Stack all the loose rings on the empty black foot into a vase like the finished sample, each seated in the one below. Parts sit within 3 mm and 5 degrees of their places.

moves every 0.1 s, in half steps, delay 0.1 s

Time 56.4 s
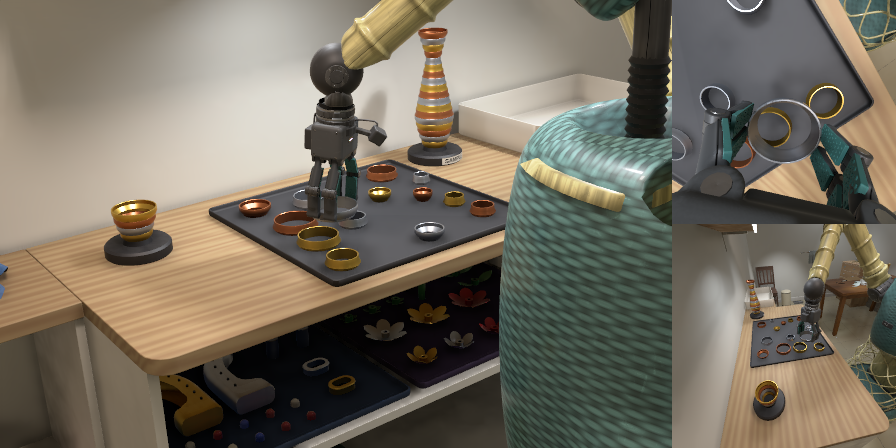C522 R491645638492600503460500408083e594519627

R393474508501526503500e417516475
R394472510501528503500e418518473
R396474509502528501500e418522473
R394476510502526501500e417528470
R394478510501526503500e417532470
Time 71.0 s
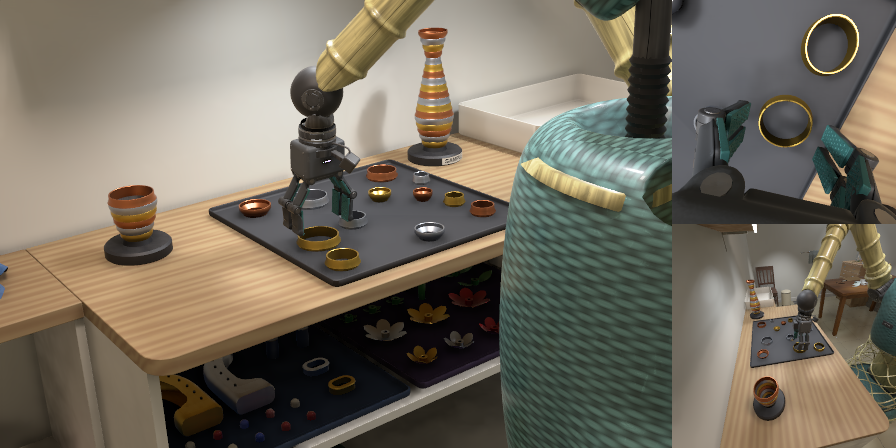C522 R486655645495600508417500444089e576518617

hold
R498500499
hold
hold
hold
R500508500
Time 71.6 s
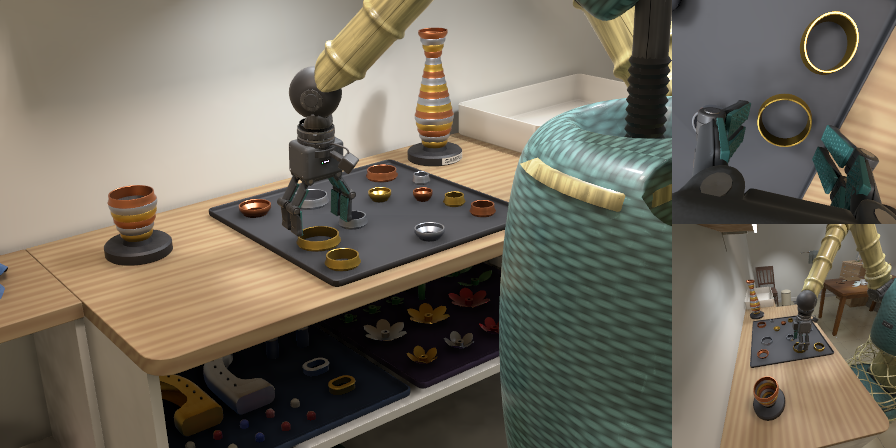C522 R486655645495600508417500444089e576518617

R500516500
R500524500
R500524500
R500518500
R500510500
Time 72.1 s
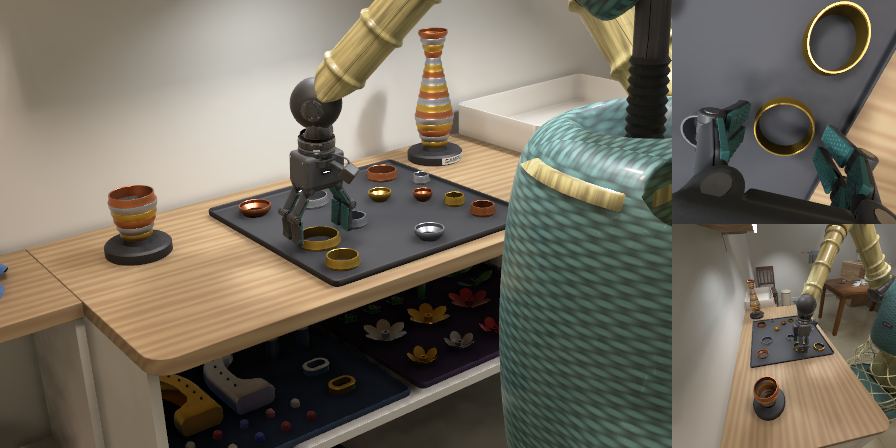C522 R486661645495600508417500444089e573521618

hold
hold
R498498499499500502480
hold
R501500498
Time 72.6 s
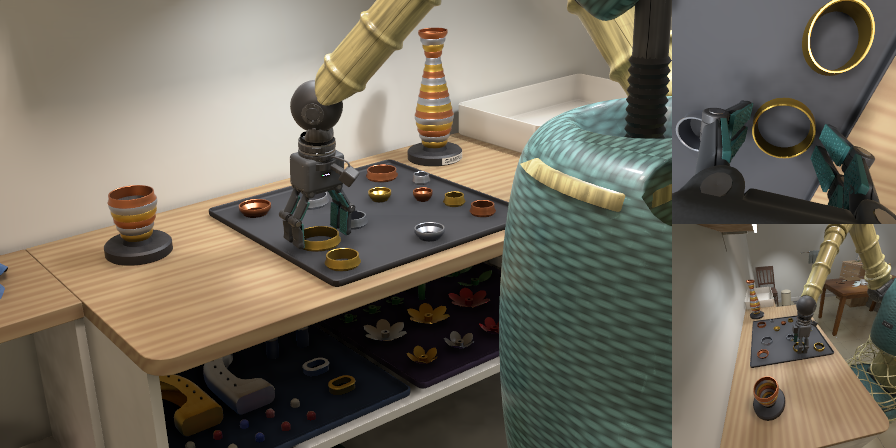C522 R486661645494600507417500444076e573521618

hold
R500498500
R500486500
R500470500
R494450499
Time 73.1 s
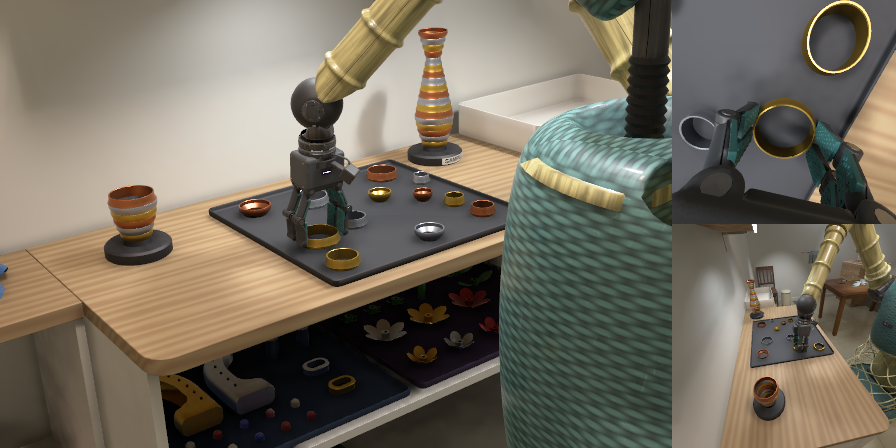C522 R486658645494600507417500444071e575519617

R485438500
R458444500499502497500
R429452500
R411458501500502500500e458520496
R411454503500504500500e456522495
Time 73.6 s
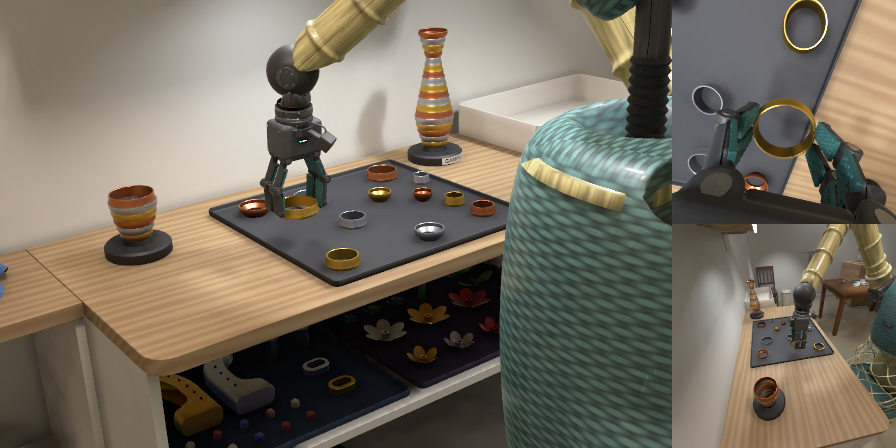C522 R475645645495600507417500445071e574518615

R412450504500504500500e451522491
R410448500499504502500e450522488
R406450498502504501500e446526488
R405452500502504501500e442530487
R405458500
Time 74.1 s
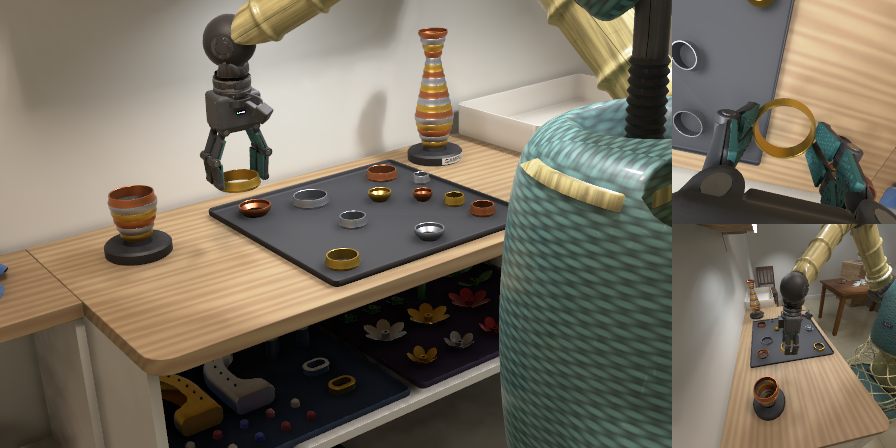C522 R450631646496600508415500448071e561525612

R402466501499504502500
R400480502
R397494503502504501500
R395502502502504501500
R401504500
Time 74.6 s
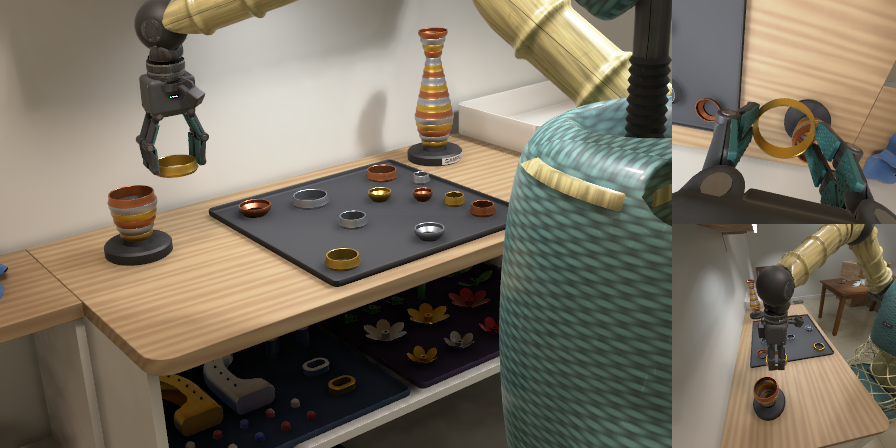C522 R420625647496600507413500451071e536544608

R416506501501502503500
R433512502
R460516501
R482520501
R495512502
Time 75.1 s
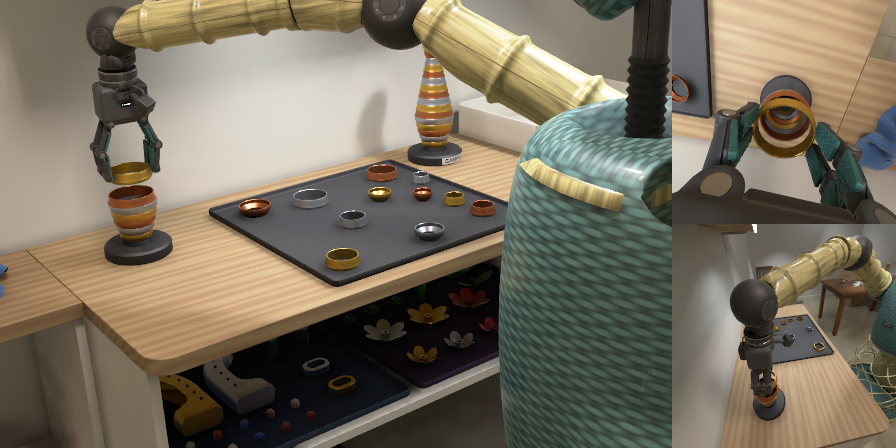C522 R405628647496600507412500452071e522561605

hold
hold
hold
R502500501
R502500501
R502506501
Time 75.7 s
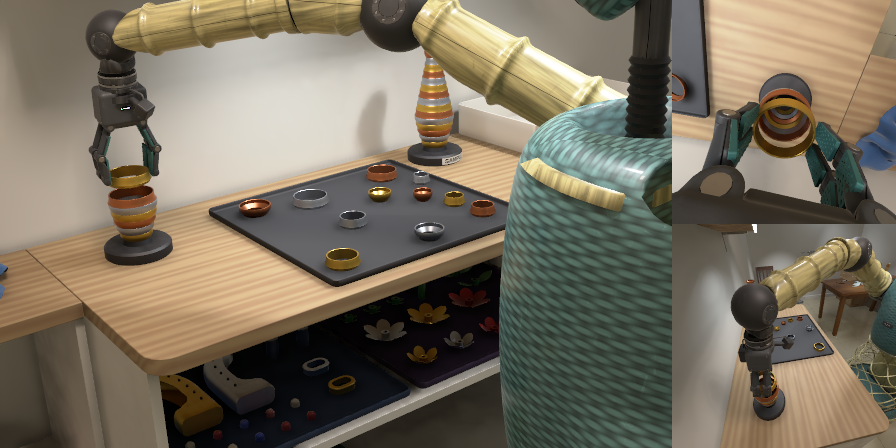C522 R405629647495600508412500452071e522561606

R504516502
R504524502
R500522500500496500500
R498516499500490500500
R499508497500482500500
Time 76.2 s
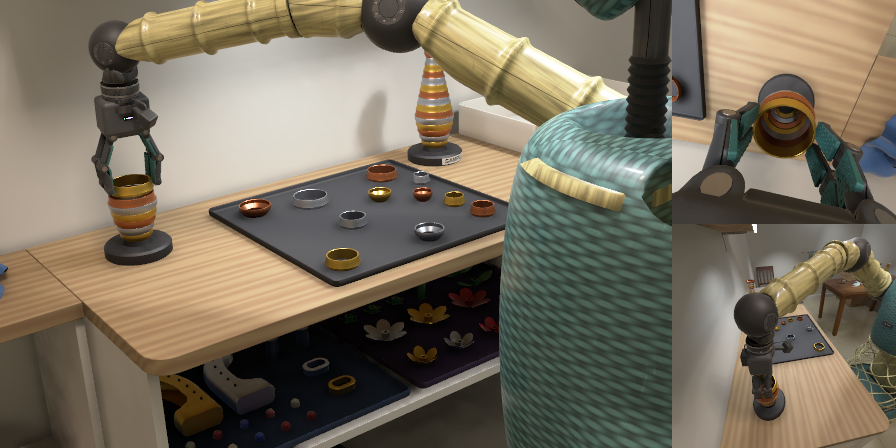C522 R406633647495600508413500450071e522561606

R501504498500478500500
R500504500500480500500e505504513
R500504500500486500500
R500504500500492500500
hold
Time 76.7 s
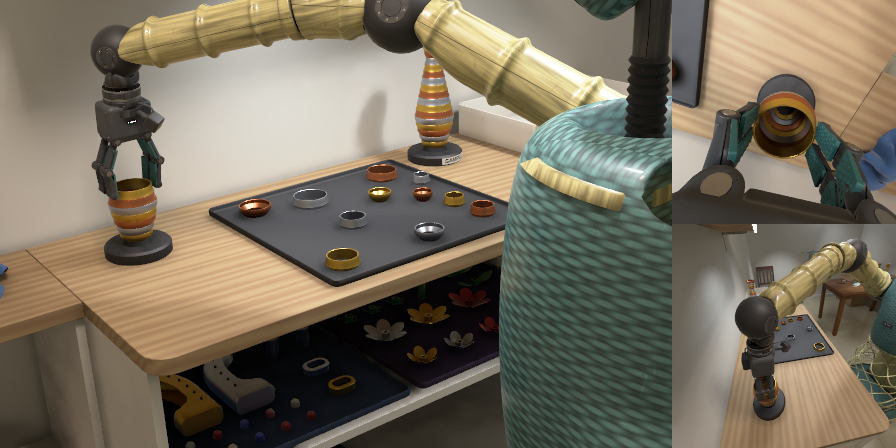C522 R406635647494600507423500437071e523562609

hold
hold
R500502500
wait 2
R500502500500498500516
hold
R500502500500500500500
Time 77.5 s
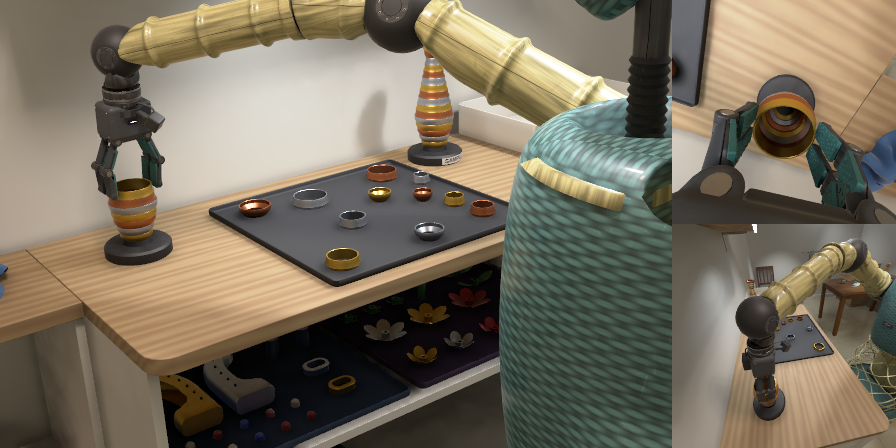C522 R406635647494600507423500436080e523562609

hold
R500490500
R500474500
R505462503
R517456510
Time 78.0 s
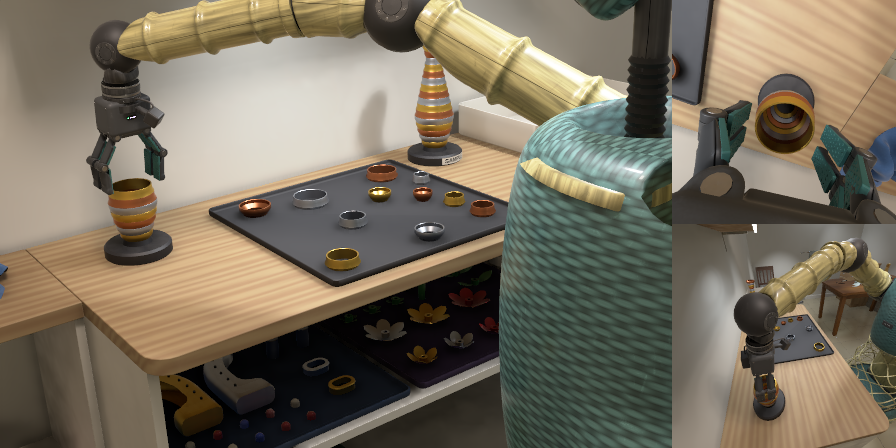C522 R406632647494600507423500436087e523561608

R539466525500502500500
R564482543
R583494554500502500497
R592498558500502500500e576444546
R592504558498504499495
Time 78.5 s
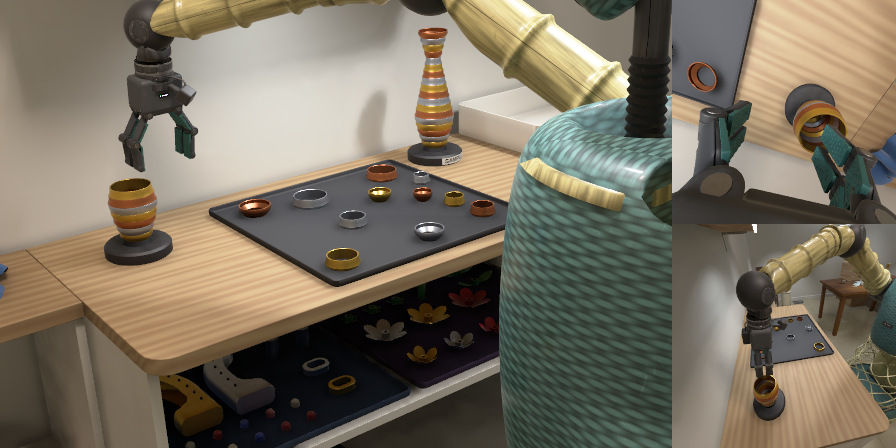C522 R423626659494600507422500437084e539546616

R591512560498504499500
R590522559500504500500
R588532558501504498500
R587540555501504498500e559486540
R584548556501504498500
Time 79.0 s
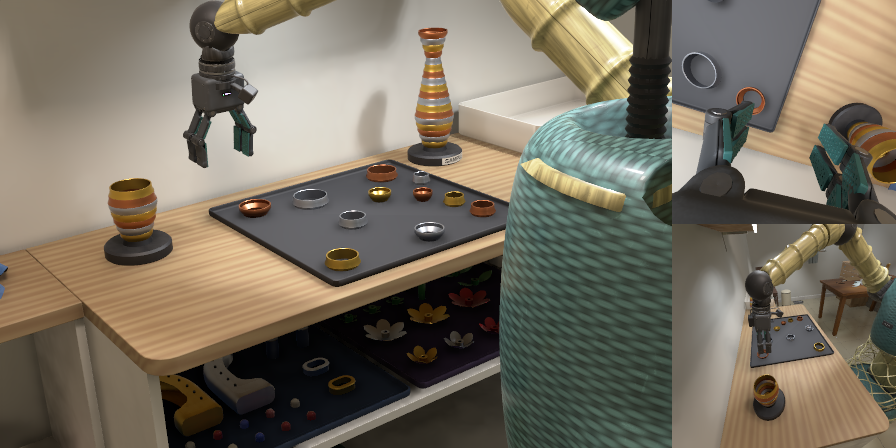C522 R445632673494600507420500440082e553539624

R582548556498504499500
R583546554498504499500
R582546551500504500500
R581544553e550500534
R576540550501502498500e548504535
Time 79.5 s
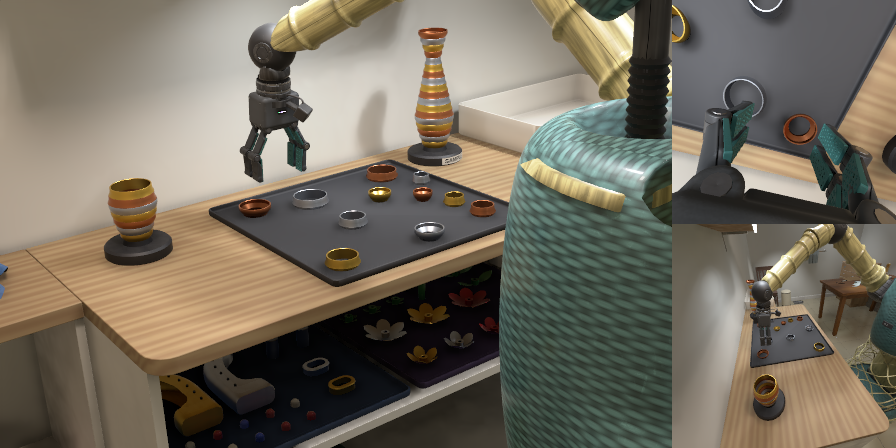C522 R468645687494600507418499443082e568537634

R568536544501504498500
R547532531
R526526514
R509520504
R504508502
